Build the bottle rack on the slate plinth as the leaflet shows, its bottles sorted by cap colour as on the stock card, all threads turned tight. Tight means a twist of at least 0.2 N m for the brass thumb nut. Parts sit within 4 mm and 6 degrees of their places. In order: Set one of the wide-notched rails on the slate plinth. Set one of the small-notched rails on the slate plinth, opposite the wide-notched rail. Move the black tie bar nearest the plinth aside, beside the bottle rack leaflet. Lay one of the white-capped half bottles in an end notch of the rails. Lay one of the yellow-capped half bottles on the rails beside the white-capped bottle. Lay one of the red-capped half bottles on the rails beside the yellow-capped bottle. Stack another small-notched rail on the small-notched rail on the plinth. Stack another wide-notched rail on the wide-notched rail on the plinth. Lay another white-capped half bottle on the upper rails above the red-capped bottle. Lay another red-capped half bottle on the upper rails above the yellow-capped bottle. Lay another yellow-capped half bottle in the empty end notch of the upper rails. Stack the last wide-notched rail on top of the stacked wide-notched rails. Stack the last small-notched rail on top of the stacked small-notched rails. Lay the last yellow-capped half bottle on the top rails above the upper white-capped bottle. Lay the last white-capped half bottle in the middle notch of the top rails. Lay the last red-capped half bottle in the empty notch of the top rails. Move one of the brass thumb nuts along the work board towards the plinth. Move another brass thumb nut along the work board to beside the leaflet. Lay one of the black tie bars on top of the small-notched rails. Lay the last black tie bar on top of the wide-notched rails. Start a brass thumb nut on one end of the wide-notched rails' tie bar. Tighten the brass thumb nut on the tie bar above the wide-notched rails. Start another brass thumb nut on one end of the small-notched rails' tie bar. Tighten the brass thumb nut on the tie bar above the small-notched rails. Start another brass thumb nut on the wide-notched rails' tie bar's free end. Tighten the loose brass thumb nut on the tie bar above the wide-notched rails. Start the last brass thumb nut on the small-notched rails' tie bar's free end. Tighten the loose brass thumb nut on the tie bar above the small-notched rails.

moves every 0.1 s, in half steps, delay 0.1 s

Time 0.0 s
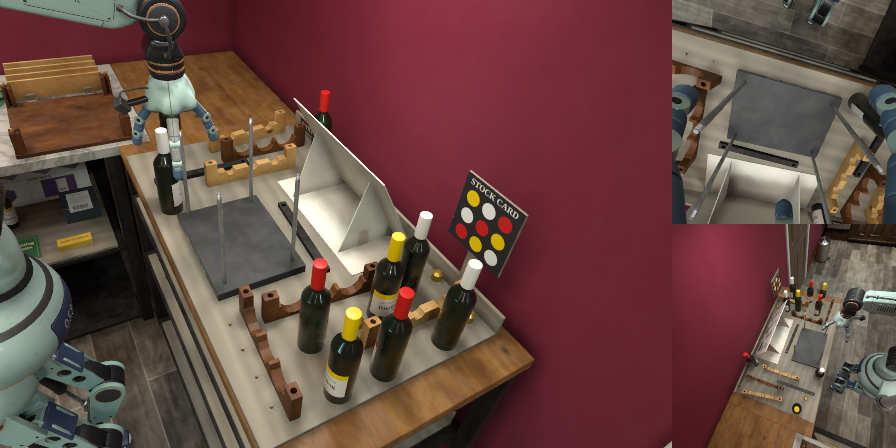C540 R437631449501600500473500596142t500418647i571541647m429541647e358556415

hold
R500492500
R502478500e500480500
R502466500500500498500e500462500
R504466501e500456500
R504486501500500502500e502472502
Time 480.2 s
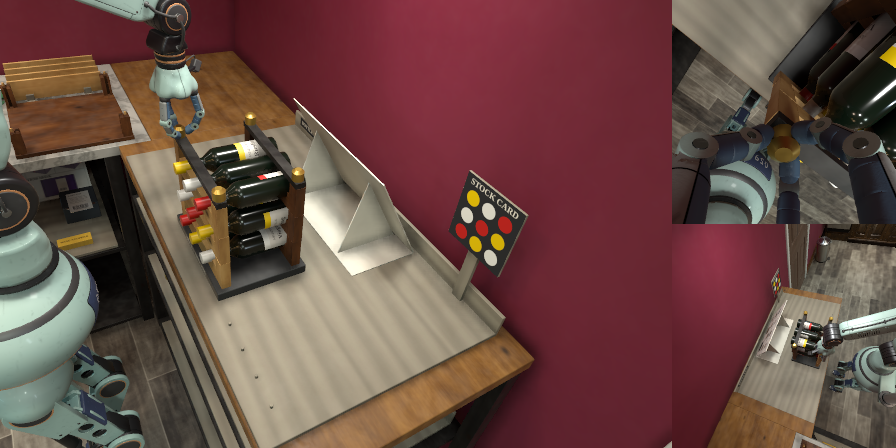C540 R428644488501600500567499426020t500482645i517506645m488513645e374550426

Rt500498500i501501500m499500500
R500494500t500497500i502502500m497501500
R500494500t500494500i505505500m492503500
R500494500t500483500i513511500m482506500
R500490500t500486501i511510501m484504501
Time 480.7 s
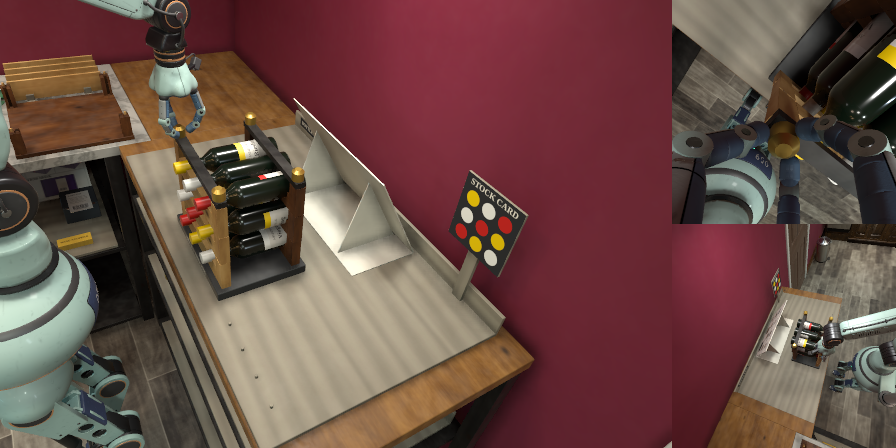C540 R428642488501600499567499426038t500472646i524511646m479517646e374550426

R500480500t500492501m490502501
R498466500
R498448500i501501500m499499500
R500432500
R500420500
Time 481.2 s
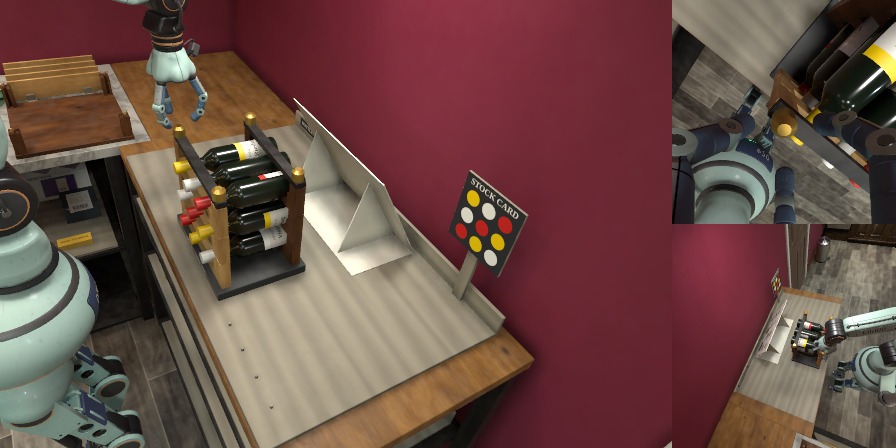C540 R428629488501600500567499425055t500464647i531517647m469518647e371549423

R500416502
R500428502
R500446500
R500470500
hold
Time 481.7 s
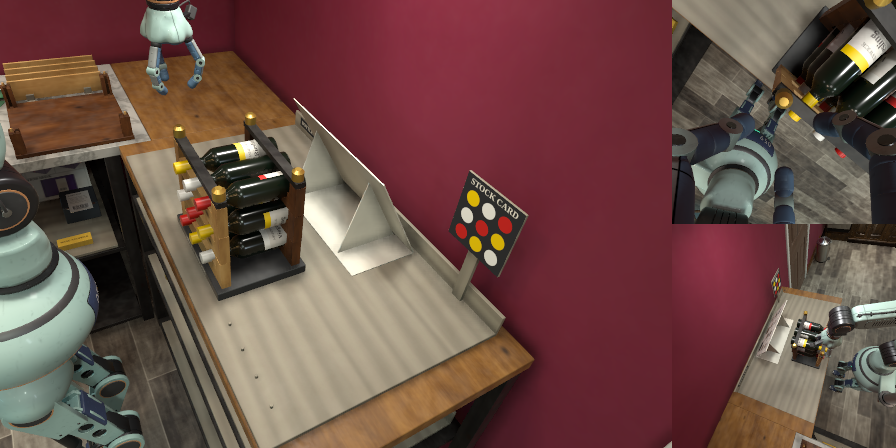C540 R428614488501600500567499425055t500464647i531518647m469518647e370549422

hold
hold
hold
hold
hold
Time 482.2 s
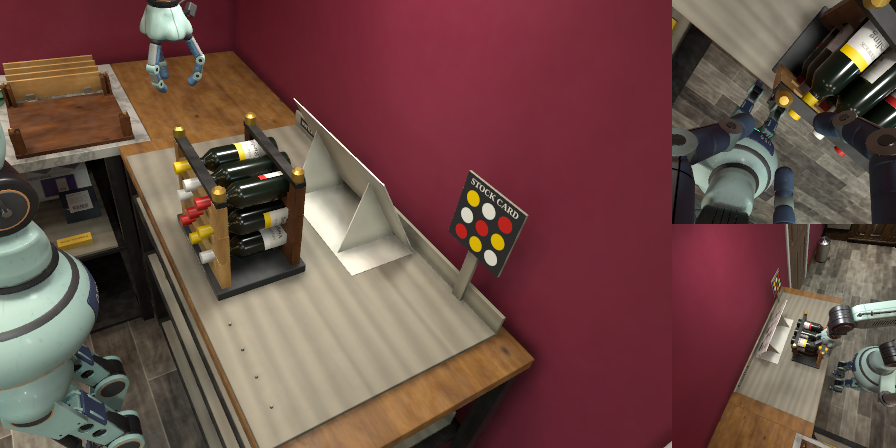C540 R428615488501600499567499425055t500464647i531518647m469518647e370549422

hold
hold
hold
hold
hold
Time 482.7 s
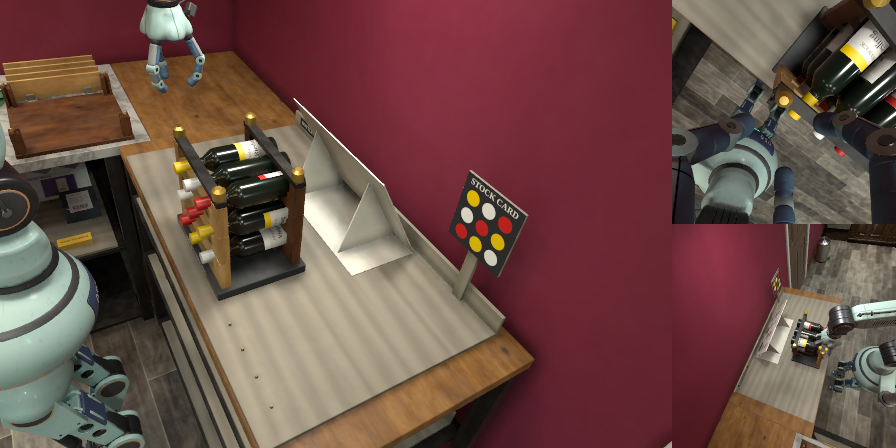C540 R428615488501600499567499425055t500464647i531518647m469518647e370549422

done
